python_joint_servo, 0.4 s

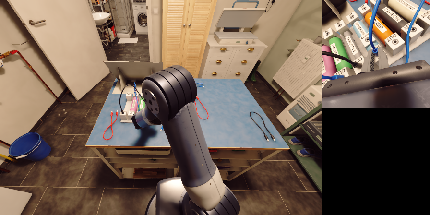R joints -40 42 101 96 -44 131, 527 194 89, 73 -28 -62, -37 -93 -1, 13. Torso joints 517. Base. Camera 20 156 691, 68 1 -74, 2 -100 0
arm.servo_j([-0.702, 0.726, 1.771, 1.676, -0.765, 2.285])
arm.gripper.move(0.013)
torso.move(0.517)
base.move(0.000, 0.000, 0.000)

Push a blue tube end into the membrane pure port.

arm.servo_j([-0.697, 0.723, 1.769, 1.688, -0.753, 2.273])
arm.gripper.move(0.025)
